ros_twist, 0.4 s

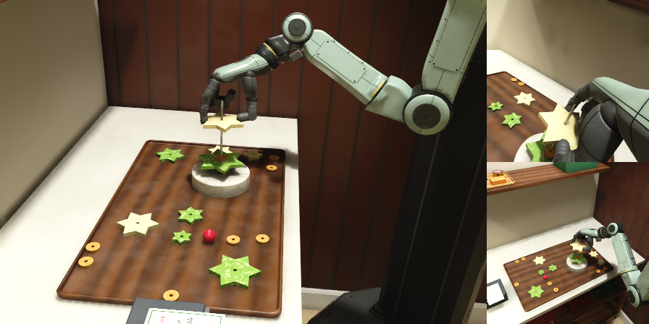R 401 -372 171, 33 7 -94, 75 -63 21, 38, tips 23 21 129, 28 102 151, 8 52 90, -13 48 79. Base. Camera 1125 385 624, -64 -61 -47, -70 71 4

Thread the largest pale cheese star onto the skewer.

twist: {linear: {x: -0.001, y: 0.000, z: -0.177}, angular: {x: 0.00, y: 0.00, z: 0.00}}
gripper: {position: 0.023}
thumb: {thumb_x: 0.000, thumb_y: 0.000, thumb_z: 0.000}
index: {index_x: 0.000, index_y: 0.000, index_z: 0.000}
middle: {middle_x: 0.000, middle_y: 0.000, middle_z: 0.000}
ring: {ring_x: 0.000, ring_y: 0.000, ring_z: 0.000}
cmd_vel: {linear: {x: 0.000, y: 0.000}, angular: {z: 0.000}}
